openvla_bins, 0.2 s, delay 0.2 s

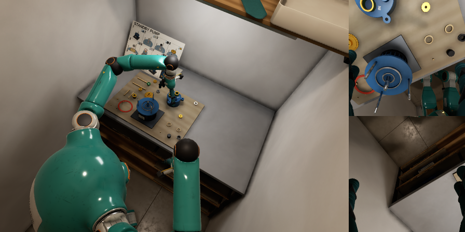R 9 232 803, -11 57 82, -45 -76 47, 126, tips 0 -75 146, 12 74 147, -12 74 147. L -39 -119 1211, -11 57 82, 45 76 -47, 126, tips 0 75 145, 12 -74 147, -12 -74 147. Base. Camera 1145, 11 -57 -82

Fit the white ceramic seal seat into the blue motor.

128 128 128 128 128 128 255 128 128 128 128 128 128 128 128 128 128 128 128 128 128 128 255 128 128 128 128 128 128 128 128 128 127 135 110
